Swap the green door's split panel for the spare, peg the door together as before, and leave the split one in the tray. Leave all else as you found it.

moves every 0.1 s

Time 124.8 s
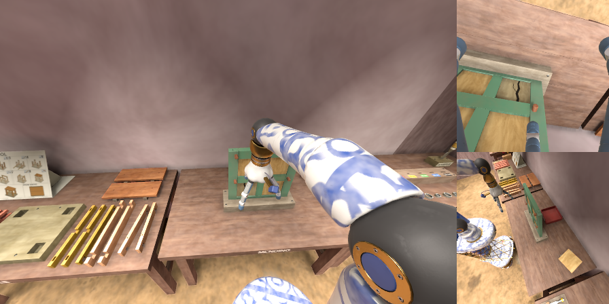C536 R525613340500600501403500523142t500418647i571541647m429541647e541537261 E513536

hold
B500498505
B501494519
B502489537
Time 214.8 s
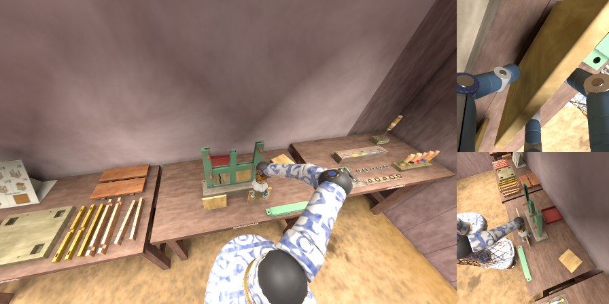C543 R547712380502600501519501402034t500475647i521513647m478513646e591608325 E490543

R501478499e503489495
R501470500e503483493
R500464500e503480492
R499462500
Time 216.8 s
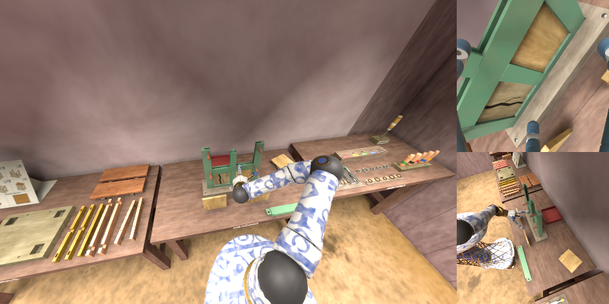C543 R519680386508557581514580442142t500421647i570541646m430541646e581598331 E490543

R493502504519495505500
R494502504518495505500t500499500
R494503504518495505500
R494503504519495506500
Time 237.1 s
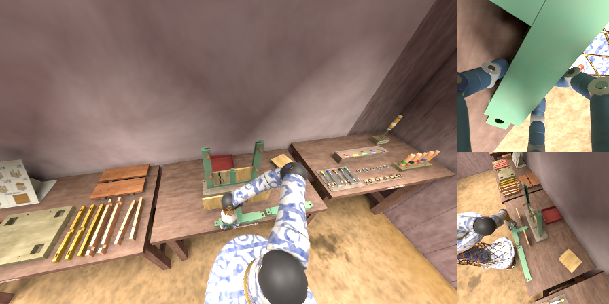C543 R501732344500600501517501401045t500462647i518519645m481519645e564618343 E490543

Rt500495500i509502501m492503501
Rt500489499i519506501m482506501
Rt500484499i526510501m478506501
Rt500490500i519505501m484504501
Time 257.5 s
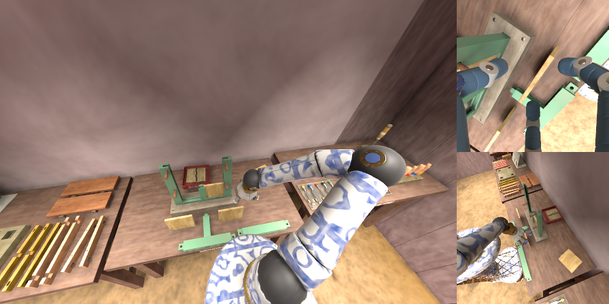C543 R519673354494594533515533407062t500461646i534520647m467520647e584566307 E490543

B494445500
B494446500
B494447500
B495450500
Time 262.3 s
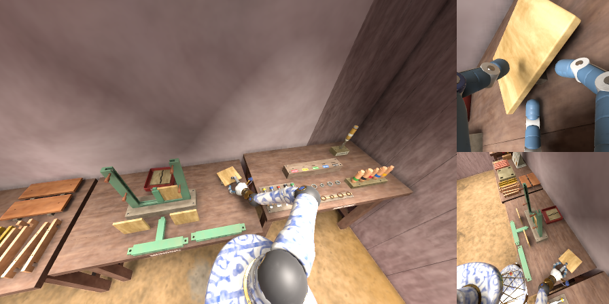C543 R510728413454542579520591464057t500463646i531518647m468518647e580641330 E490543

R493501511e489501507
R494500511i501500500e491502505
R495498509501500500500e494501503
R497496506501500501500
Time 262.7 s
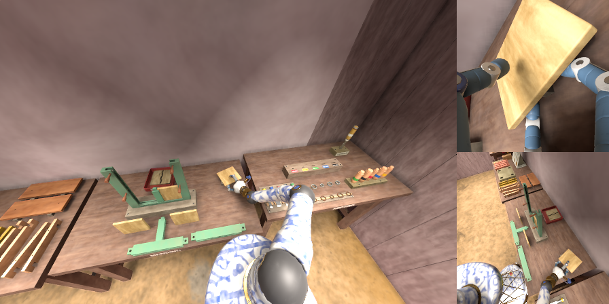C543 R507729418454541579520591464058t500463647i532518647m468518647e576642333 E490543

R498491503502500502500
R500488500504500502500t500503500i497499500m503498500
R502489500504500502500t500509500i492496500m508496500
R503493501504500502500t500513500i490494500m511494500
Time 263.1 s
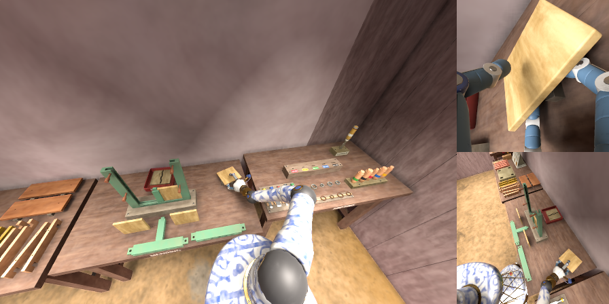C543 R507724419453537581518593468053t500466647i530518647m470517647e578642332 E490543

R504495501504500502500t500513500i490493500m511494500
R504496501504500502500t500513500i489493500m511493500
R505496502504500502500t500513500i489493500m511493500
R505497502504500502500t500506500i489493500m510494500
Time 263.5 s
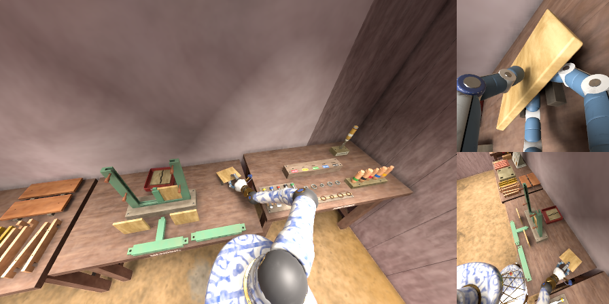C543 R509722419452531582515595473023t500483647i518511647m483510647e580644329 E490543

Rt500505499i494496499m506497499
Ri498497498m502498498
Rt500516492i486490490m514490490
Rt500525485i475483480m525483480
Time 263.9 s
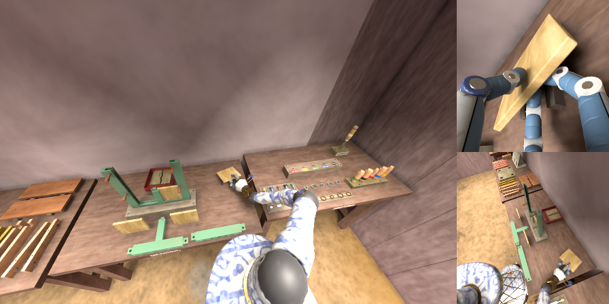C543 R510722420452529583514596475013t500485647i512509646m489508646e580645329 E490543

Rt500530480i470480474m530480474
Rt500531478i477480478m525479476
Rt500532478i478479479
Ri479479479m525478475
Rt500531479i479478479m525477475
hold
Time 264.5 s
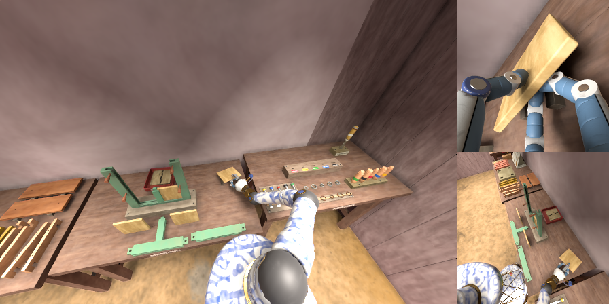C543 R510722420452528583514596475005t500487646i505508643m494507643e580645329 E490543

R501491497i480478480m523477476
R502476492
R502461486500501500500t500531479i475481476m522476477
R499453480498502500500e516456499
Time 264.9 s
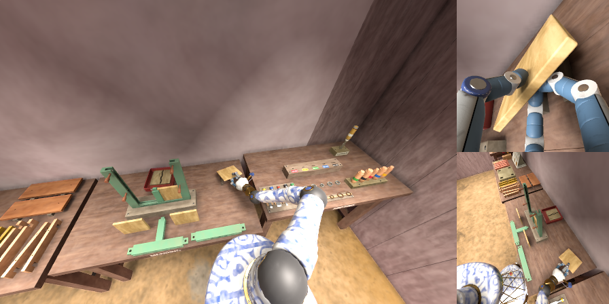C543 R510711415453529583514596474005t500486646i504508643m494507644e585638328 E490543

R494453473496505500500e510449502
R487459465493509499500t500530479m527481474e499449507
R482465459491512498500i477481477m527481475e487452512
R479469456489513497500t500530480
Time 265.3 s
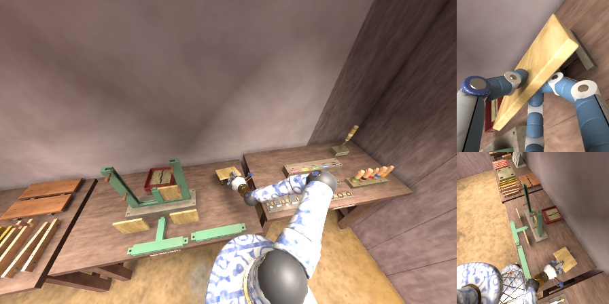C543 R505694400465539585511592462005t500487646i504508643m494507644e585616331 E490543

R479471456488514497500
R479471456489514497500
R479470456488514497500
R481469457487513497500
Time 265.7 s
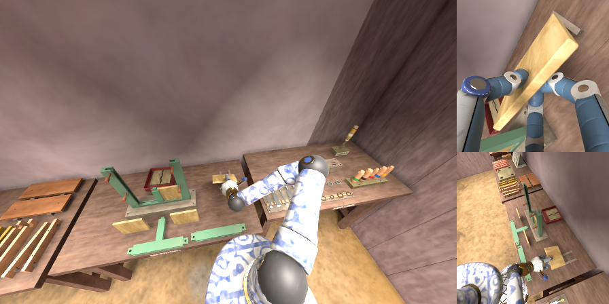C543 R497682381484555582505583445005t500487646i504508643m494507644e574602336 E490543

R484468459486512496500t500529480i477481478
R487468462484511496500m526481476
R491470467482508497500
R496471473481505497500
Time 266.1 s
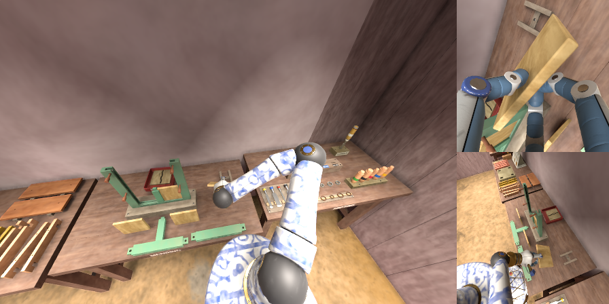C543 R493670365497574567501567426005t500487646i504508643m494507644e566588336 E490543

R502473480481503497500m526481475e509473482
R505475486481501498500e518481481
R509478491481498499500e524489480
R513480496481496500500i477481477e526496481
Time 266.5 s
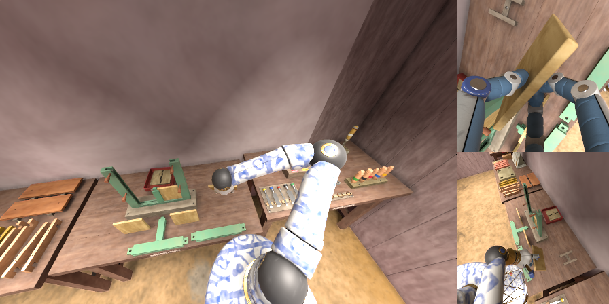C543 R496661358500589545503545411005t500487646i504508643m494507644e572579328 E490543

R515482500481495501500e525503484
R515483502481495501500e521508489
R516483502481494501500
R516484502481494500500t500530480
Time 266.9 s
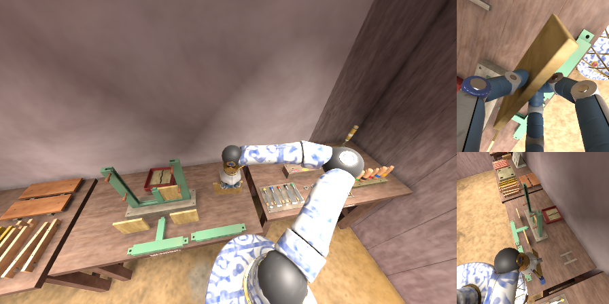C543 R503654358496598518511518402005t500487646i504508643m494507644e582581322 E490543

R515486502483495500500
R512488502486496500500
R508492501491497500500
hold
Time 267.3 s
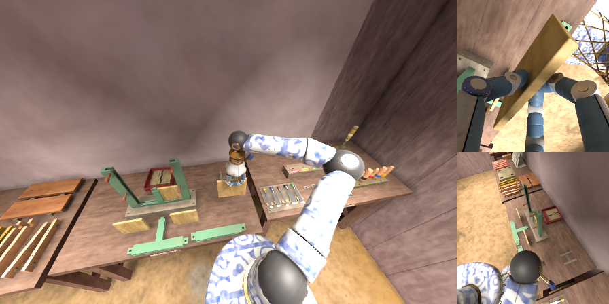C543 R507650358496600500516501401005t500487646i504508643m494507644e583584322 E490543

Rt500529480
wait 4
R500500500t500530480
hold
hold
